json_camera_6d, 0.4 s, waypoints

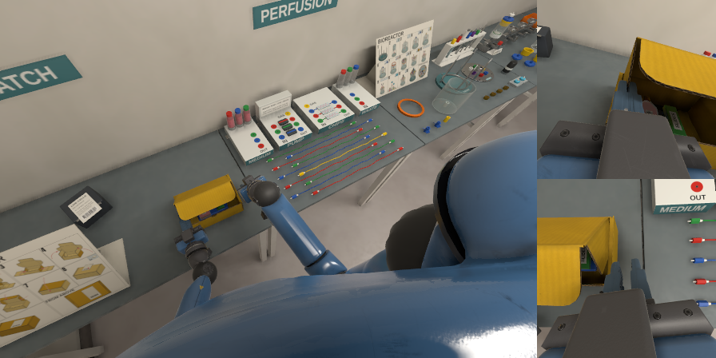R -82 26 848, -34 -7 94, 80 -54 25, 16. L -308 138 820, -50 -70 51, 86 -46 21, 2. Base. Camera 1668, 0 -52 -86
{"right": {"position": [-0.082, 0.026, 0.848], "rotation": [-0.487, -0.839, -0.242, 0.804, -0.539, 0.252], "gripper": 0.016}, "left": {"position": [-0.308, 0.138, 0.820], "rotation": [-0.087, -0.545, -0.834, 0.864, -0.458, 0.209], "gripper": 0.002}, "base": [0.000, 0.000, 0.000]}

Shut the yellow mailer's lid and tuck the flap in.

{"right": {"position": [-0.128, -0.029, 0.854], "rotation": [-0.840, -0.537, -0.082, 0.428, -0.746, 0.510], "gripper": 0.016}, "left": {"position": [-0.308, 0.138, 0.821], "rotation": [-0.088, -0.544, -0.834, 0.863, -0.460, 0.209], "gripper": 0.000}, "base": [0.000, 0.000, 0.000]}
